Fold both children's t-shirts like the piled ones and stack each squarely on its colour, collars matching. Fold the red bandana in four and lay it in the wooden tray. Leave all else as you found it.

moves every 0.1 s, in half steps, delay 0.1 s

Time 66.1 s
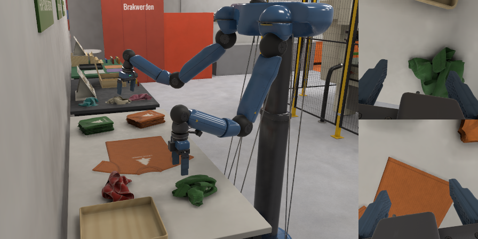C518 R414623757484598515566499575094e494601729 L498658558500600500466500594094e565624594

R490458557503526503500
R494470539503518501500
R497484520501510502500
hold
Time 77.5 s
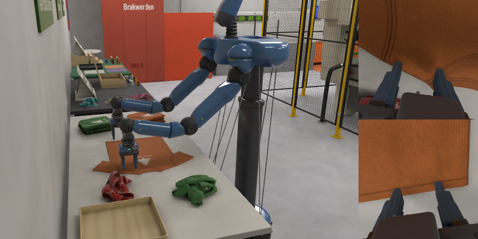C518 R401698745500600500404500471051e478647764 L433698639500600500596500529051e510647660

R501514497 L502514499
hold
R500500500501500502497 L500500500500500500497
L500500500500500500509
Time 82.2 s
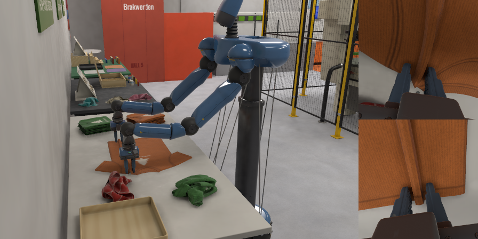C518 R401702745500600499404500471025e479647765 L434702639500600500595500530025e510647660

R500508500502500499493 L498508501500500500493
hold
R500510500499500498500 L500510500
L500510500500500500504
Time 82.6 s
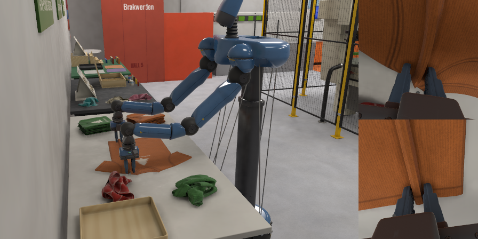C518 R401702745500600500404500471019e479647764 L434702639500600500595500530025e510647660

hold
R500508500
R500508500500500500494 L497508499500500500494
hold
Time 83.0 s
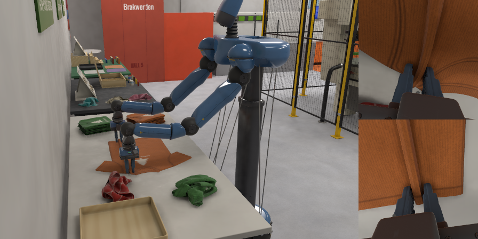C518 R401702745500600500404500471019e478647765 L434702639500600500595500530019e511647660

R500510500 L500510500500500500493
L500510500500500500504
R500508500
L497508499
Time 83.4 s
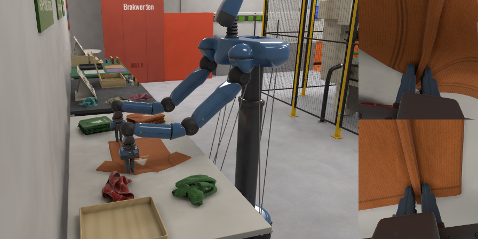C518 R401702745500600500404499471014e479647765 L434702639499600500595501530013e511648660

R500508500499500498493 L497508499499500498494
R500508500499500498493 L499510498500500500493
R500510500 L500510500500500500493
L500508500
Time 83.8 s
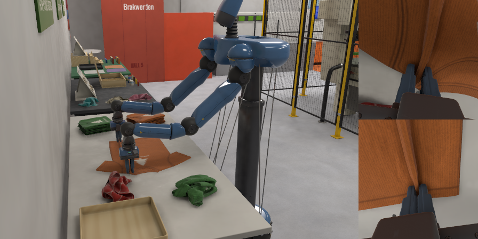C518 R401702745500600499404500471006e478647765 L434702639500600500595500530008e510647660

R500508500
hold
L500510500
L500510500500500500490
hold
R500510500
hold
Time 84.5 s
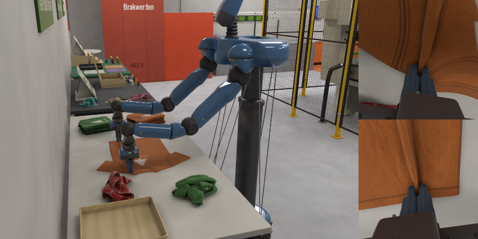C518 R401702745500600499404500471006e478647765 L434702639499600500595501530006e511647660

R500508500
hold
hold
L500508500
hold
hold
L498510501
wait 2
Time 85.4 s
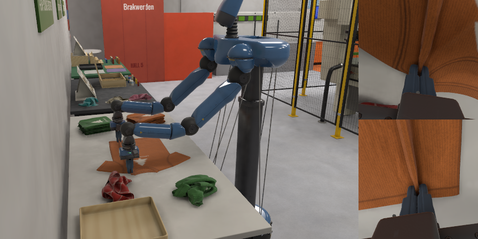C518 R401702745500600499404500471006e478647765 L434702639500600500595500530005e510647660

L500508500
hold
L500510500
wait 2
R500510500
hold
R500508500 L500508500
hold
L500510500
hold
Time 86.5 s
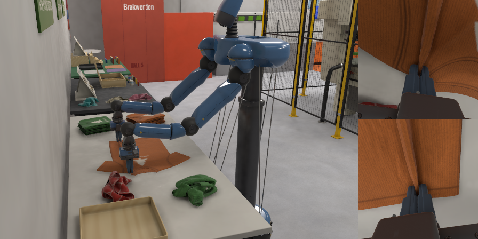C518 R401702745500600499404500471006e478647765 L434702639499600500595501530005e511648660

hold
hold
hold
L500508500
R500510500
L500510500
R500508500
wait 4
L500508500
hold
hold
R500510500 L500510500
hold
R500508500
hold
hold
hold
R500510500 L500508500
hold
R500508500
L500510500
hold
hold
hold
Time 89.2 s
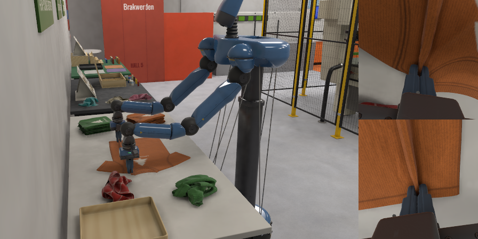C518 R401702745500600499404500471006e478647765 L434702639499600500595501530005e511647660

L500508500
R500502500501500502500 L500502500
R500492500 L500494500498500501500
R500478500500500504500 L500478500500500504500
R500462500498500507500 L500464500498502507500
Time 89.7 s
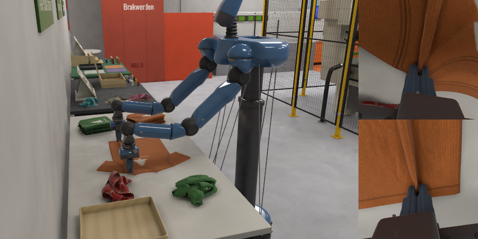C518 R401701745499600500404499471005e479648765 L433701639499600499595501530005e511648661

R503456501498500507500 L500458500498502507500
R502458499498500507500 L501456502498500505500
R500460500498500507500 L500458500498500505500
R500460500498498505500 L499460498498500505500
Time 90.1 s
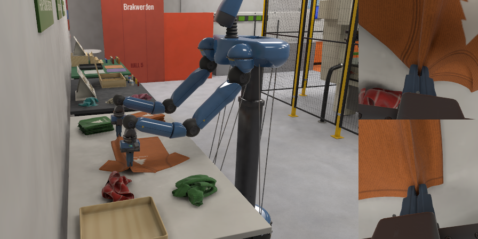C518 R401692745493600498405493471005e481650765 L433692639494600498596506529005e512650661

R500468500 L499470498498500505500
R500480500499500503500 L500480500
R500490500 L501490502
L500496500
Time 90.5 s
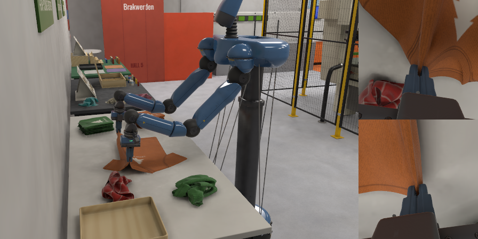C518 R401686745490599497405490471005e481650765 L433686639491600497595509529005e513650661

hold
hold
hold
hold
L502498499
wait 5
R500490500500500504500 L499490498500500504500
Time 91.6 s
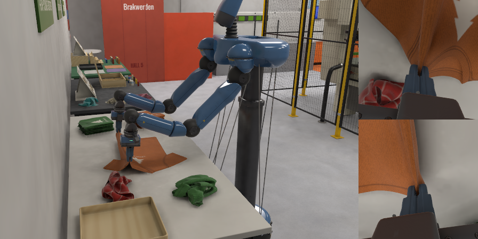C518 R401686745490600497405490471005e481650765 L433686639491600497595509529005e513650661

R501476497498500507500 L499478496498500507500
R500458494496500512500 L500460494496500512500
R498444490496500517500 L499444492494500517500
R498438488495500519500 L498436488495500521500
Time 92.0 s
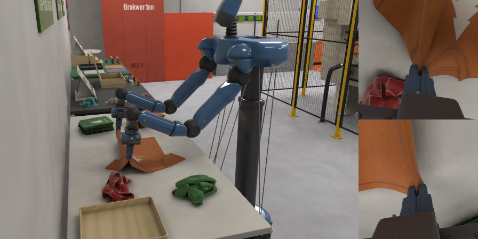C518 R401681744485599496406484471005e482651765 L433681638486599495595515529004e514651661

R496434489493500520500 L495432487495500521500
R495432487493500520500 L493432488493500522500
R493432488495500519500 L493434488493498520500
R492434486495500519500 L492434486495498519500
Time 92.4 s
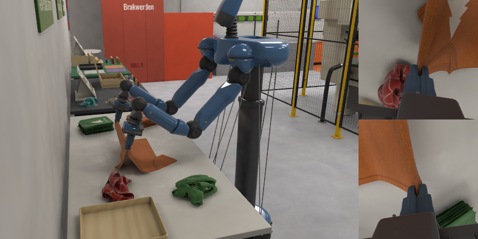C518 R400667741470595491409469472005e484652765 L432667636470595491591531528004e515652660

R492434486495500519500 L490434485494500517500
R490434485496500517500 L489434483496500517500
R486434482495500515500 L486434482496500517500
R483436479495500515500 L484434480495500515500
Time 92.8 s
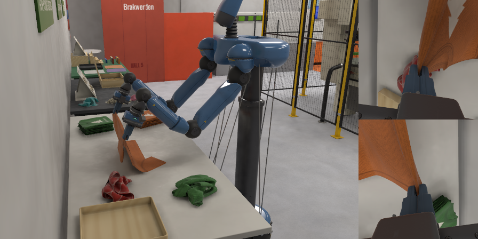C518 R398652738457590487414456474005e482651763 L430652632458590487586544527004e514650659

R481436479495500515500 L481434479495500515500
R479434480496500517500 L481436477496500517500
R479434480496500517500 L481436477496500517500
R481436479495500515500 L479434480495500515500
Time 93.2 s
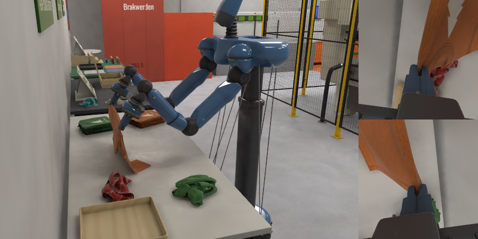C518 R394638733447584484420445475005e478646760 L426638628448584484580555525004e510646656

R480436482496500512500 L480436482494500513500
R478436483496500512500 L480436482496500512500
R478436481496500512500 L478438481496500512500
R478438481497500510500 L478438481496500512500
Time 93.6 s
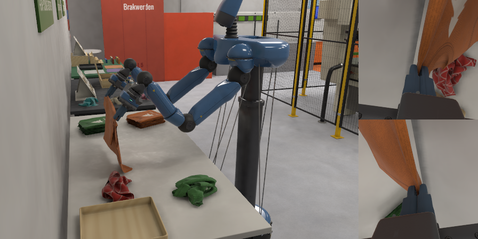C518 R390624729439577482426437477005e474640757 L422624624439577481574563523004e506639652

R478438481497500510500 L477438479498500511500
R476440482495500510500 L475440480497500510500
R476444482497500510500 L476444483497500510500
R482458488498500507500 L483458489497500508500
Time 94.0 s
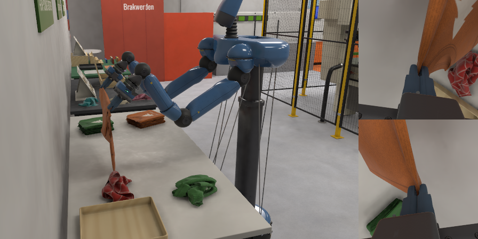C518 R384611725434572480431431479005e469631754 L416611619434572480569569521004e501631649

R491472493498500505500 L491474493498500505500
R497488497 L496488495
R499496498501500502500 L499494498
R500498500
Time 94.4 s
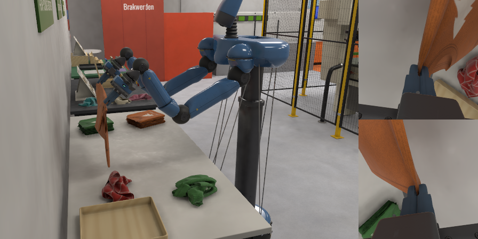C518 R381604723431569479434428480005e467627752 L413605617431569479566572520004e499627648

hold
hold
hold
hold
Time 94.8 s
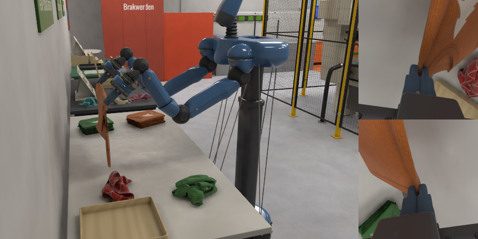C518 R381604723431569479434428479005e467627752 L413604617431569479566572520004e499627648

hold
hold
hold
hold
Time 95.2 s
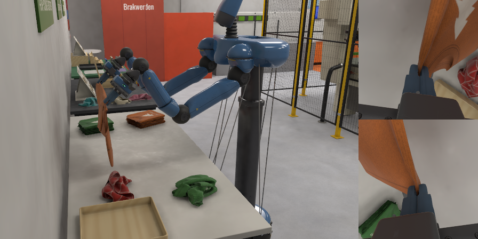C518 R381604723431569479434428479005e467627752 L413604617431569479566572520004e499627648

hold
hold
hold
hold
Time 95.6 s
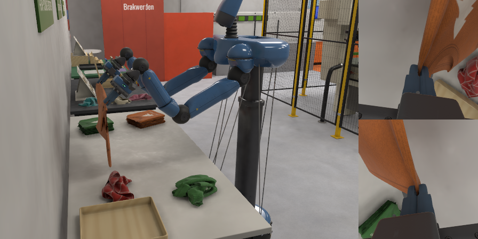C518 R381604723431569479434428479005e467627752 L413604617431569479566572520004e499627648

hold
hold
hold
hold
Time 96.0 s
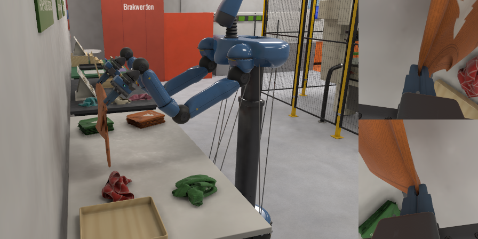C518 R381604723431569479434428479005e467627752 L413604617431569479566572520004e499627648

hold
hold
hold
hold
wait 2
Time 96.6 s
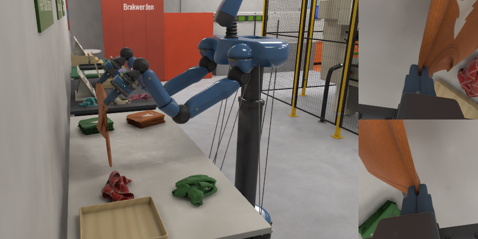C518 R381604723431569479434428479005e467627752 L413604617431569479566572520004e499627648

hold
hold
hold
R508504503 L508504503
R517512506 L517510506
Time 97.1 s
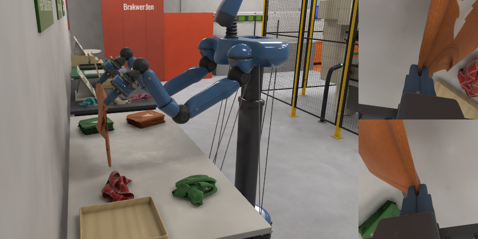C518 R381604723431569479434428479005e467627752 L414604617431569479566572520004e499627648

R530522510 L530520510
R541530512 L539530513
R546534514 L546536514
R546538514499502498500 L546538514501500497500
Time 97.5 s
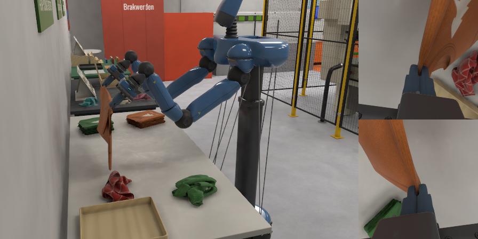C518 R388610725431569479434428480005e471634753 L420610620431569479566572520004e503633649

R544540515 L546540514
R544542515 L544542515
R544544515501500497500 L544542515
R544542513 L546542512
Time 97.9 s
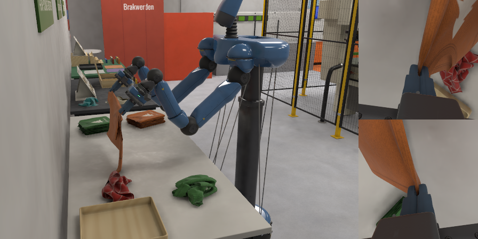C518 R398619728431570479433428480005e478644756 L430619623431570479567572520004e510644651

R546542512 L546542512501500497500
R546544512 L544544513
R544544513501500497500 L542544514
R542544514 L544544513
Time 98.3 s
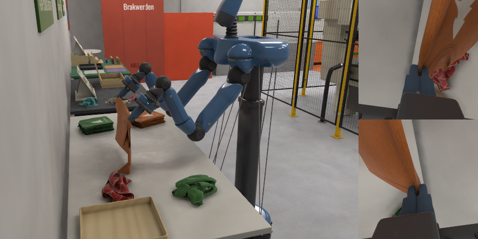C518 R408629731432570480433429480005e487654759 L440629626432571480567571521004e519653654

R543544511 L543544511499500498500
R543544511 L543544511
R543544511 L544542513
R544544513501500497500 L544542513502500499500
